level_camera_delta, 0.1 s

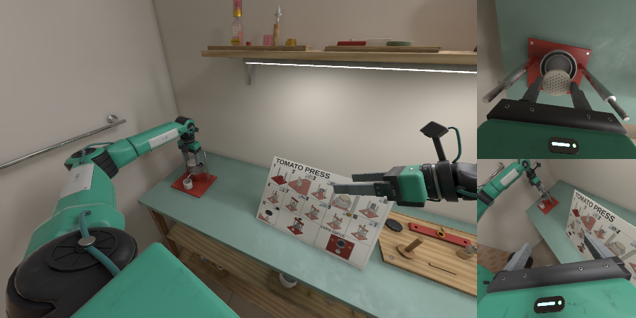R 270 272 279, -59 58 56, 78 25 57, 110. L -251 514 697, 0 100 0, 91 0 -42, 58. Base. Camera 657, 0 58 81, 100 0 0

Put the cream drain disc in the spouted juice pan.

R500500500500500500500 L506520511500499500491 B500500500
